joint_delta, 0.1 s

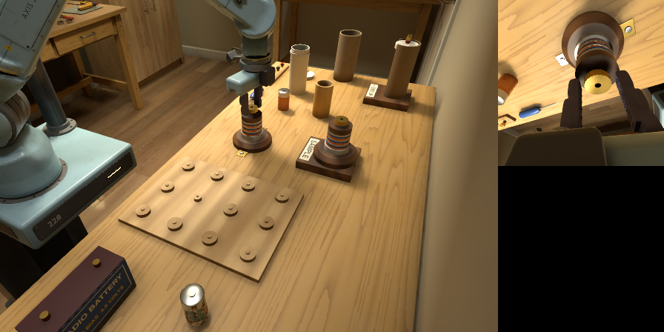R joints -38 36 1 92 -17 61 37, 489 348 103, 0 1 -100, -24 -97 -1, 37. Torso joints 494. Camera 785 -280 473, -35 69 -63, 90 44 -2

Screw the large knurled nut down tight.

R543496571511451500276500
